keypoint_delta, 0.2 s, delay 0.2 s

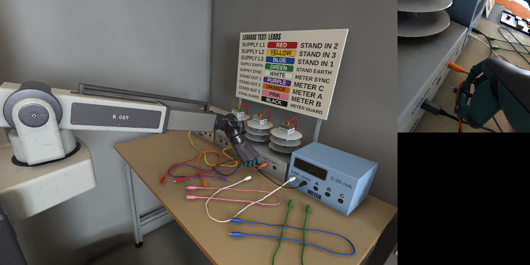R 244 520 880, 19 93 31, 59 14 -80, 0, tips 17 36 106, 21 56 103, 7 32 69, -8 28 64, -17 31 56. Base. Camera 557, 0 38 92, 100 -1 0

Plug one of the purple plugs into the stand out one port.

R501501500503499502503500502t501510494i500491495m500500500r500500499l501500501 B500500500
